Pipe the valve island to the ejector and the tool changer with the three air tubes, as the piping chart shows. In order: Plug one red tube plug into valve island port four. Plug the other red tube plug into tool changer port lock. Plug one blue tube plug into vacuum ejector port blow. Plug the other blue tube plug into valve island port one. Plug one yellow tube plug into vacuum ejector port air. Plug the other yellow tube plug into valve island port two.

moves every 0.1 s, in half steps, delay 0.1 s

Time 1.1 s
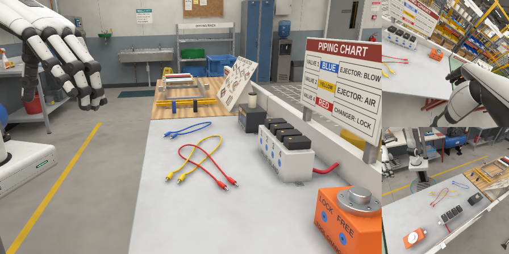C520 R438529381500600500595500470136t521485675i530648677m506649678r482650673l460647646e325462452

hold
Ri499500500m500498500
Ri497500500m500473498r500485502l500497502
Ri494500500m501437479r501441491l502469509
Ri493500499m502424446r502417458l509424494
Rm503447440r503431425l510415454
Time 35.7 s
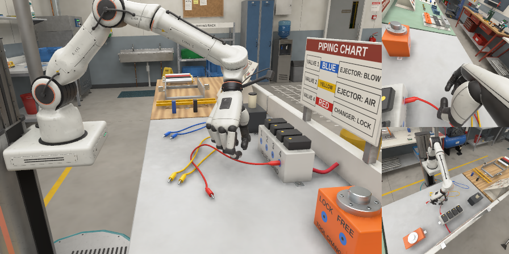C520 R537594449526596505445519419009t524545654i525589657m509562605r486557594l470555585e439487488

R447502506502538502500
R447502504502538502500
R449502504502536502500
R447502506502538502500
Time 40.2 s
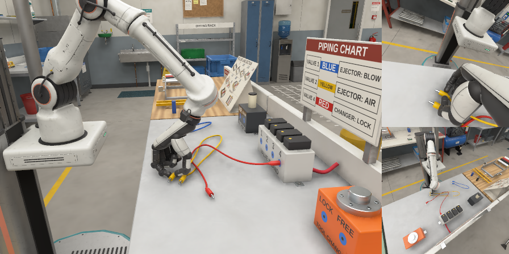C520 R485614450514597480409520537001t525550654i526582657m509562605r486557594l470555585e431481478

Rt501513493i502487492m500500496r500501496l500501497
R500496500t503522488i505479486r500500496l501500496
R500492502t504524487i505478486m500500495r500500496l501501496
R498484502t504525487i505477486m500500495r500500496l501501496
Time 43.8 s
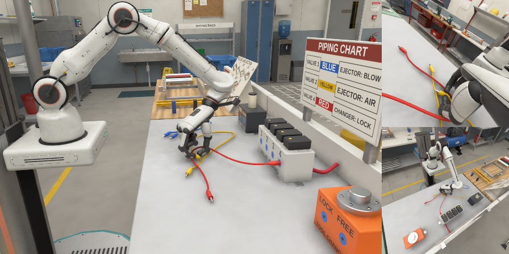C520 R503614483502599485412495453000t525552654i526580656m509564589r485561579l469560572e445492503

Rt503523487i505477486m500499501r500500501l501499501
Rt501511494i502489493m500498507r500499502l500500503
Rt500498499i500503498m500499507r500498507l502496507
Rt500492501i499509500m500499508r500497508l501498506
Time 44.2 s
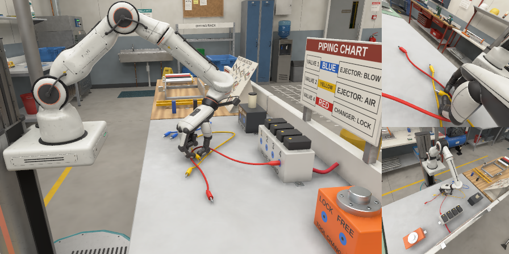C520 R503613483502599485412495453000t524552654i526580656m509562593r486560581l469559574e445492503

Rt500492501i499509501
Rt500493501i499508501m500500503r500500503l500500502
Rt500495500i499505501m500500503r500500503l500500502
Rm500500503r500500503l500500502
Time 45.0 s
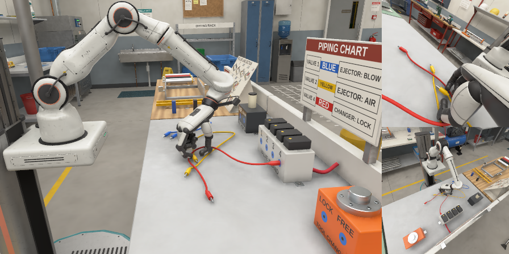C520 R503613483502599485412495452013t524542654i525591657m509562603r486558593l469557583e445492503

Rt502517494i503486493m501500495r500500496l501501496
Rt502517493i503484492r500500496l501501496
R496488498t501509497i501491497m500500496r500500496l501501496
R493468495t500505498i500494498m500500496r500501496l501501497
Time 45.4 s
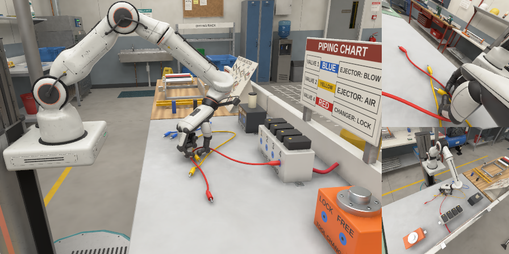C520 R503613483502599485412495453000t525553652i526584653m509562599r486558589l470557580e445492503

R492450479500504498500t500501500i500498500m500500496r500501496l500501497
R496444451500508498500t500498502i500500502m500500496r500501496l500501497
R501454422502512498500t499488504i498509504m500500509r500499508l501498507
R507466404502512496500
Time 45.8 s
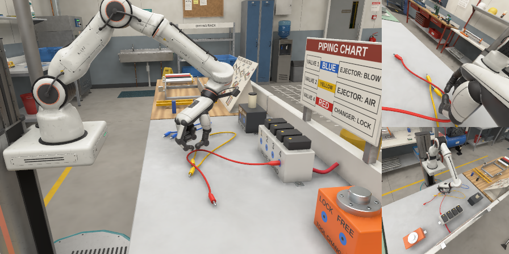C520 R502603476503599486410496456000t525554653i526582655m509562594r486558584l470558576e440487500

R511472395502514496500l500498507
R511474393500514496500i500501500m499500503
R511478391499514494500m499500502l500500501
R511480393501514494500
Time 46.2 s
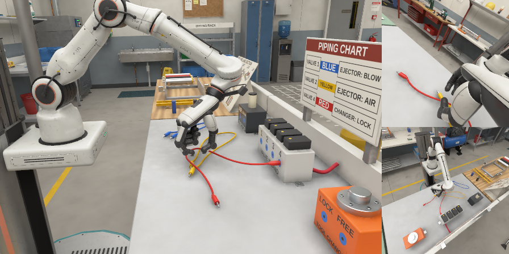C520 R505597454505599488406500465009t524545654i525589657m509561604r486557594l470555584e440487489

R514486399500514496500m500501501
R519500406498512496500
R517516425498510496500
R511532445498508496500
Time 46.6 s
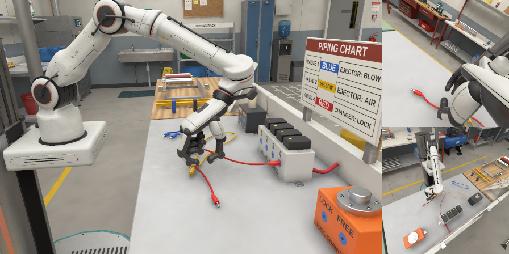C520 R509596433506599488403503475009t524545655i525589657m509562605r486557594l470556585e442492479

R506538466498506496500
R504536484498504496500
R500524496
hold
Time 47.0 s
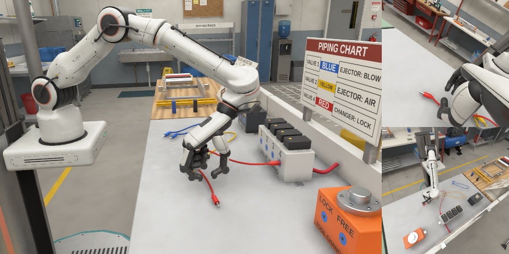C520 R510604426508599488402505479009t524545655i525589657m509562605r486557594l470556585e446498474

hold
hold
hold
R503504490500498500500
R509510479500496500500
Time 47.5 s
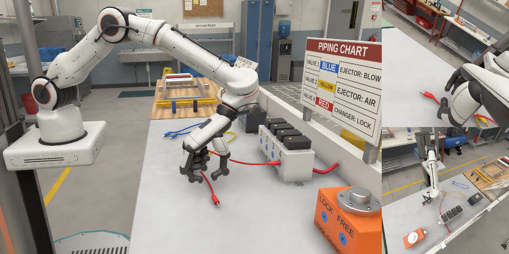C520 R510604426508599488402505479009t524545655i525589657m509562605r486557594l470556585e446498474

R511512473500496500500
R511510473500494500500
R509512475
R509514477498496498500
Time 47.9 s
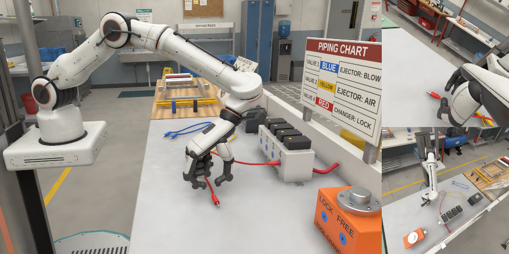C520 R513607421508599488403505476009t524545655i525589657m509562605r486557594l470556585e448502471

R506520485498496498500
R503524492
R500524498
R498518500
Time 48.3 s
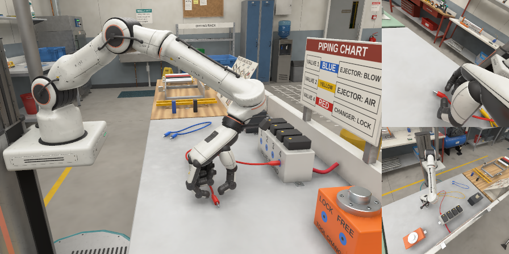C520 R514612417508599488404505474009t524545655i525589657m509562605r486557594l470556585e450506470

R498508500
hold
hold
R498498502
hold
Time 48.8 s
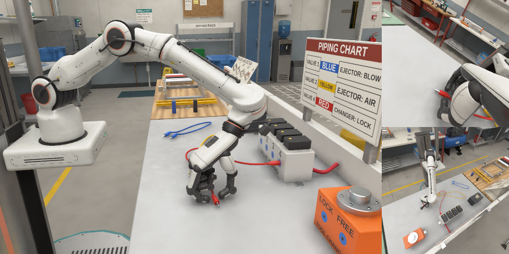C520 R514614417509599488404505474009t524545655i525589657m509562605r486557594l470556585e451507469

hold
Rt500505500i500495500
hold
Ri500495500
Rt500503500i501495500
Ri501495500
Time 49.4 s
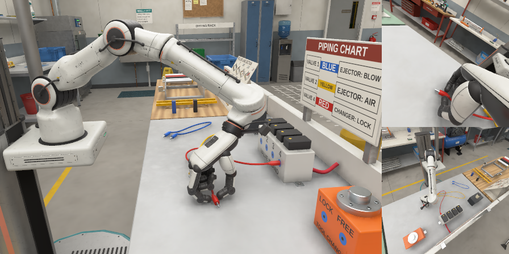C520 R515614417509599488404505474003t524549655i525585657m509562605r486557594l470556585e451507469

Rt500503500i501494500
Rt501507496i501491495m500500498r500500498l500500499
Rt502517490i503483488m500499495r500500496l501500496
Rt504525485i505477483r500500496
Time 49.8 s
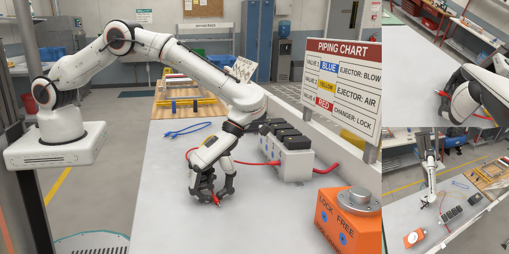C520 R515614417509599488404505474000t524551655i526581658m509562605r486557593l470556584e451507469

Rt504524487i505478486m500500495r500500496l501501496
Rt504524487i505477486m500500495r500500496l501501496
Rr500500496
Rm500500496r500501496l500501497
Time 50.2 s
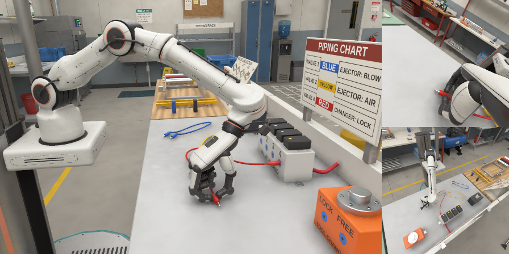C520 R515614417509599488404505474000t524552653i526580655m509561598r486557588l470556579e451507469

Rm500500496r499501496l500501497
hold
Rm500501496r499501496l500501497
R498496500
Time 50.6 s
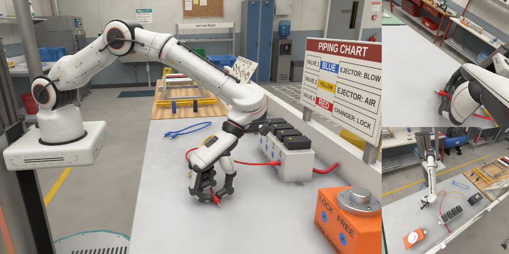C520 R515614417509599488404505474000t524552653i526580656m509561593r486558583l470558575e451507469

R498494500
R498488500m500502498r500502499l500501499
R498480502
R498474502
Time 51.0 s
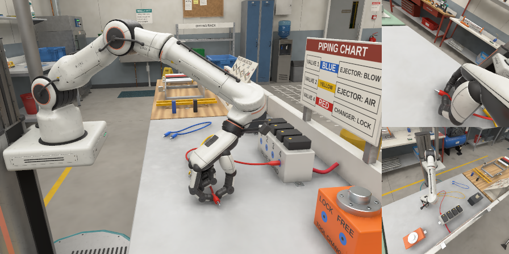C520 R515613417509599488404505474000t524552653i526580656m509563590r486559580l469559573e451506469

R498470502r500502499
R500472502
R500476500
R498484500
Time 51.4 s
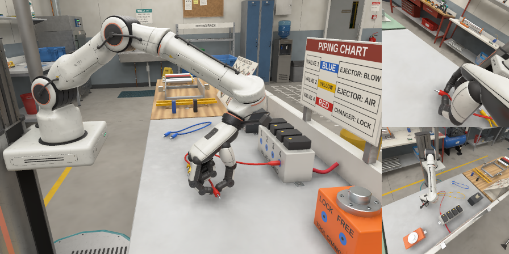C520 R515608417509599488404506474000t524552653i526580656m509564589r486561579l469559572e449504470

hold
hold
R498498502
hold
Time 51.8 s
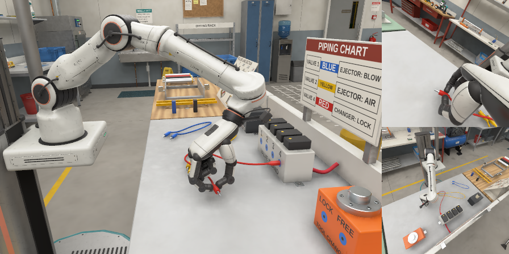C520 R515606417509599488404505474000t524552653i526580656m509564589r486561579l469559572e449503470

hold
R500484498500492502500
R502466496498484504500
R505450493498478504500
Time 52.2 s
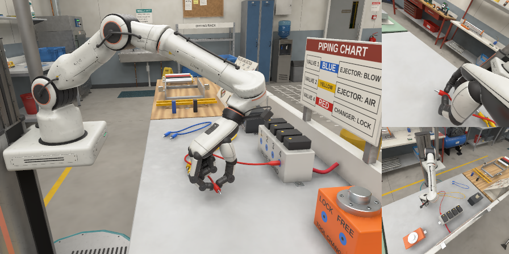C520 R515604416508599488405504470000t524552653i526580656m509564589r486561579l469559572e449503470

R510442487495472505500
R515438480495468507500
R521438474493466507500
R524440465493464505500
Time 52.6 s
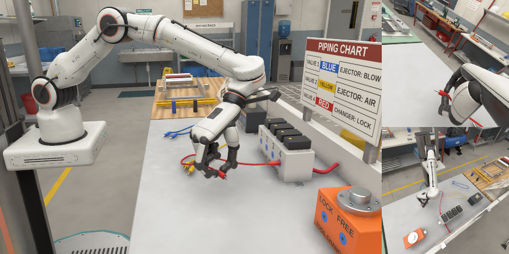C520 R518591413507599487414499450000t525552653i526580656m509564589r486561579l469559572e446498473

R529446459493464505500
R532452449492464503500
R532466447492464503500
R535476442492464503500
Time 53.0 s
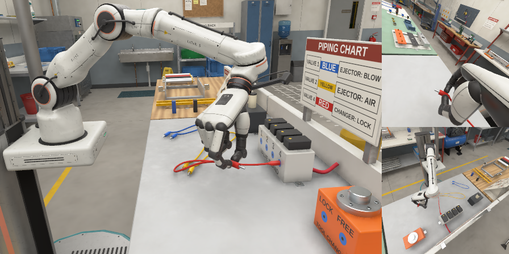C520 R524581403507598484431493428000t525552653i526580656m509564589r486561579l469559572e444496473

R536488438490464501500
R536502438490464501500
R535514442490464499500
R535528446490464499500
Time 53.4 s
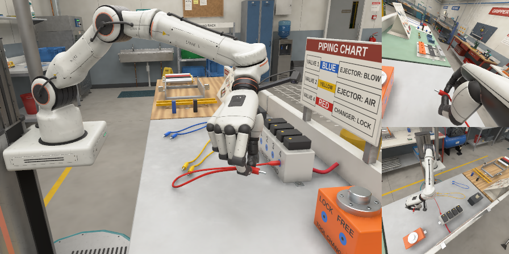C520 R533579389509598480453487413000t525552653i526580656m509564589r486561579l469559572e444497470

R534540452490464497500
R533552464490464497500
R529558473490464497500
R524560487491468495500
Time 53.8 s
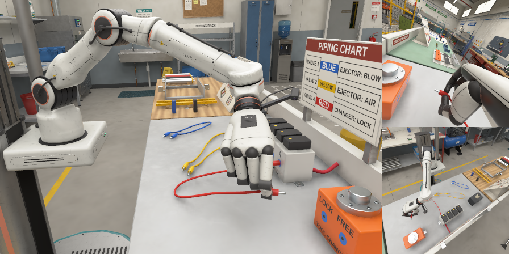C520 R541589379514596477478481405000t525552653i526580656m509564589r486561579l469559572e445499466

R517556496493472495500
R510552499495474495500
R504544500495478495500
R500534502497484496500
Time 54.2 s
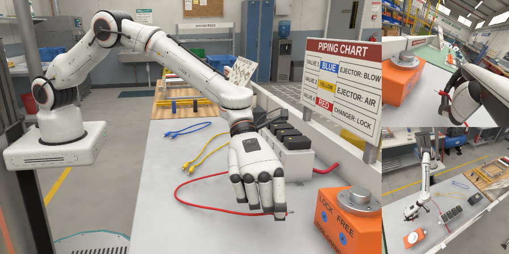C520 R545600377520595476497476403000t525552653i526580656m509564589r486561579l469559572e444501464

R500526504498488498500
R500514502498494498500
hold
hold
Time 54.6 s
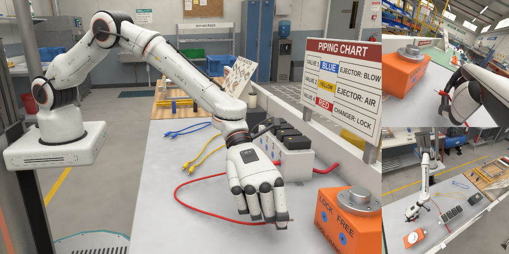C520 R546605377523594475504474404000t525552653i526580656m509564589r486561579l469559572e444501463

hold
hold
hold
R498496504
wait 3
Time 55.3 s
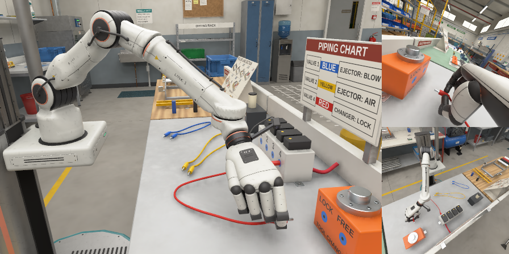C520 R546605378524594475504474404000t525552653i526580656m509564589r486561579l469559572e444501463

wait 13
R512498501500498500500
R528498501
R540496503500496502500
R542496505
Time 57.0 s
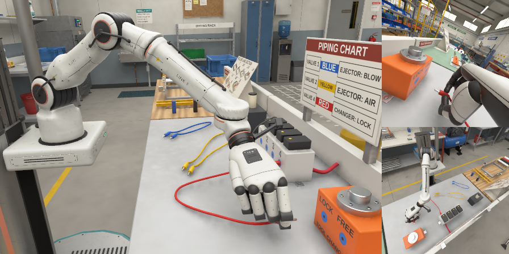C520 R549605378524594476505474404000t525552653i526580656m509564589r486561579l469559572e446503463

R542496505
R538498503
R532496502
R524496503
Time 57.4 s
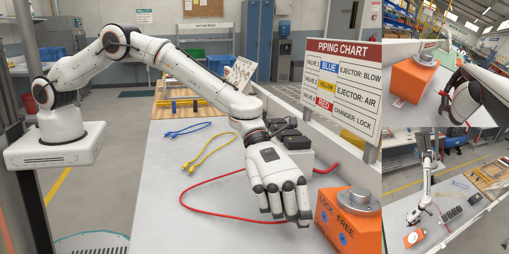C520 R558605379523594476506474404000t525552653i526580656m509564589r486561579l469559572e450510463

R514496504500498498500
hold
hold
hold
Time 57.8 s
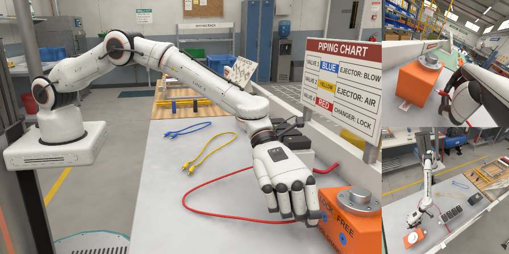C520 R562605379523594477507475404000t525552653i526580656m509564589r486561579l469559572e452513463

hold
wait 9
R502496502
R506496503498500500500
R508498503
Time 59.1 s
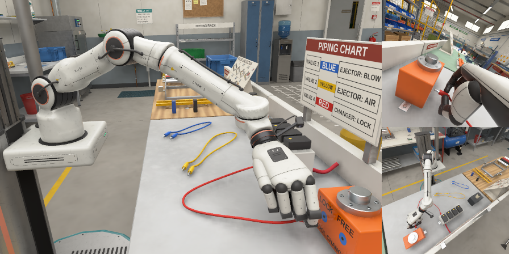C520 R562604379524594477507474404000t525552653i526580656m509564589r486561579l469559572e452513463

R506498501
R506496501
R504496500
R502498502
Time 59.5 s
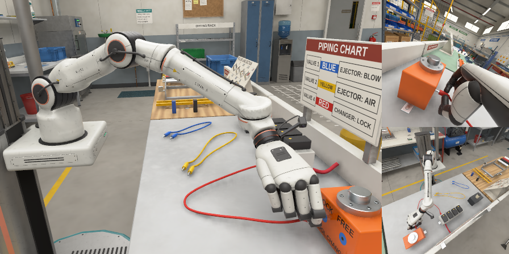C520 R564604379524594476507474404000t525552653i526580656m509564589r486561579l469559572e453515463

hold
hold
hold
R504498502
R507498505
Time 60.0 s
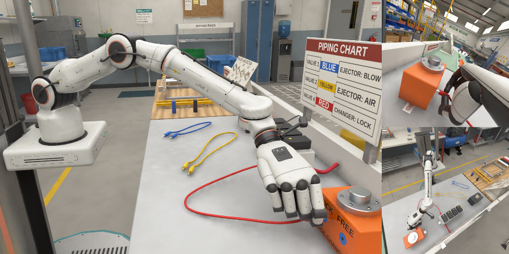C520 R564604379524594476507474404000t525552653i526580656m509564589r486561579l469559572e453516463

R511498507
R515496508
R517496510
R515498510
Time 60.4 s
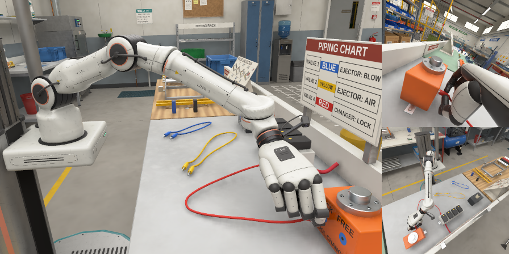C520 R566604379524594476506474404000t524553653i526580656m509564589r486561579l469559572e454518463

R519498512
R521498513
R520498515
R522498515
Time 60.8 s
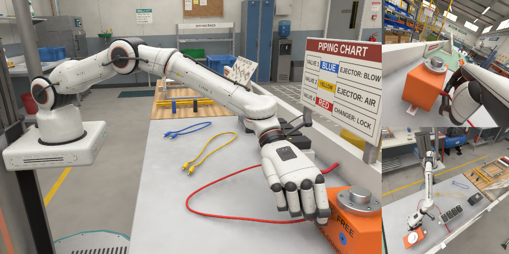C520 R567604380524594476505474404000t523553653i526580656m509564589r486561579l469559572e455520463

R520498515
R518498514
hold
hold
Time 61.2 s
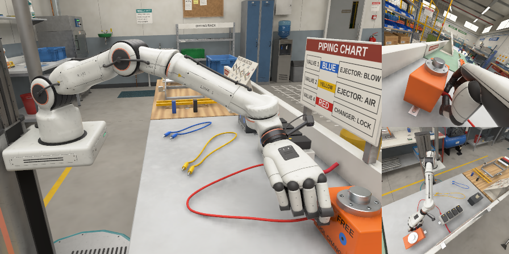C520 R568604380524594476505474404000t522553653i526581656m509564589r486561579l469559572e455521463

R509500507
R504500502
R502500500
hold
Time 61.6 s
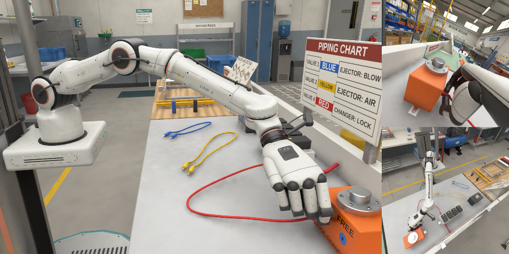C520 R568604380524594476506474404000t523553653i526580656m509564589r486561579l469559572e455520463

hold
R502500504
R498500504
R496500503
hold
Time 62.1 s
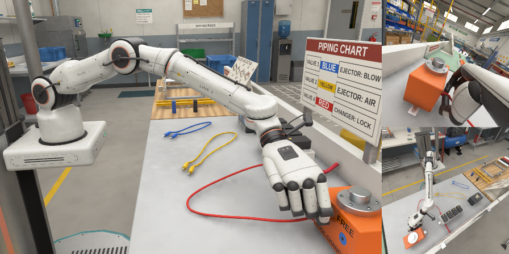C520 R568604380524594476506474404000t523553653i526580656m509564589r486561579l469559572e455519463

hold
hold
R496500502
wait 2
Rt502512494i503487493
R498500502t499500500i500499500
Rt500499500i500501500
Rt500499500i499501500
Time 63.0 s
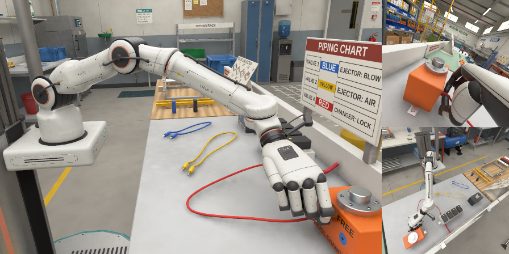C520 R568604380524594476507474404000t524551653i526581656m509564589r486561579l469559572e455519463

Rt500499500i499501500
Rt500498500i499502500
Rt500497500i500503500
R496496502t500497499i500502499
R494478501t500499500
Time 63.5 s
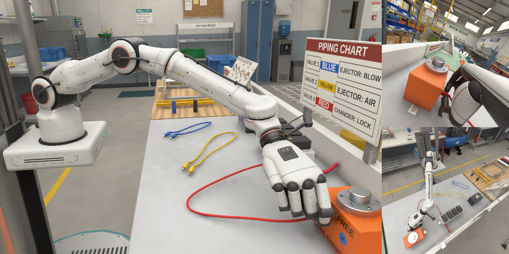C520 R568605380523594476507474404005t524548653i525585656m509564589r486561579l469559572e455519463

R486458500i500501500m500499503r500499502l500499502
R462452497t501500501m500498509r500498506l501497504
R436456496t501499501m500497511r500495507l501497508
R420462495i500501501m500499510r500498508l501499505
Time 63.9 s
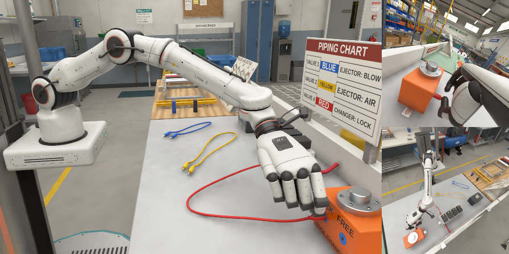C520 R562597379524594476507473404005t524547653i525586656m509562595r486559583l469557575e452512464

R416470496t500499501m500500503l500500503
R420480497m500500503r500501505l501500502
R430482498m500500503r500500503l500500502
R444484497502500502500r500500503l500500502
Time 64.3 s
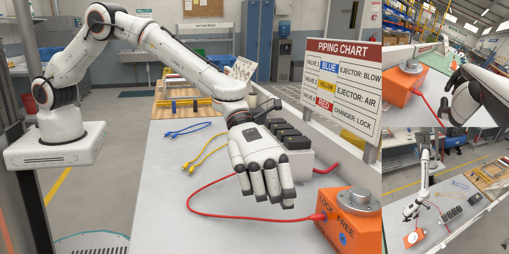C520 R545592378524594475507473404006t524546655i525587657m509561602r486558591l469556581e441495465

R456486499m500501503r500499502l500500502
R474492499l501500502
hold
Rl501499501
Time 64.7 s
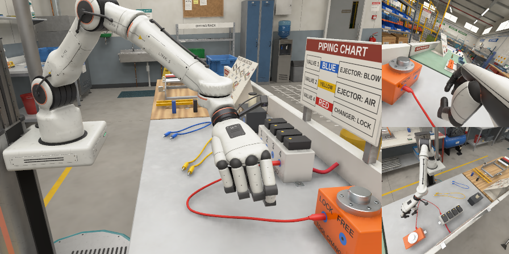C520 R538589377524594476507474404007t524546655i525587657m509562606r486557594l469556583e435489466

hold
Rl500499501
B500506500
B500516500
